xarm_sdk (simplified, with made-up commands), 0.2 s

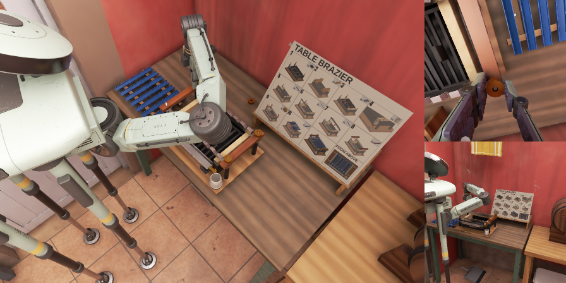R 606 141 170, 0 0 -100, 3 100 0, 26. Base. Camera 281 -621 1022, 25 48 -84, 89 -46 0
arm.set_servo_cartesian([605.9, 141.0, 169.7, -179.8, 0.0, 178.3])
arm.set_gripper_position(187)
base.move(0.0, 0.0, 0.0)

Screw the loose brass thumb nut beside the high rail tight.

arm.set_servo_cartesian([605.9, 141.1, 169.8, -179.8, 0.0, 148.8])
arm.set_gripper_position(152)
base.move(0.0, -0.1, 0.0)
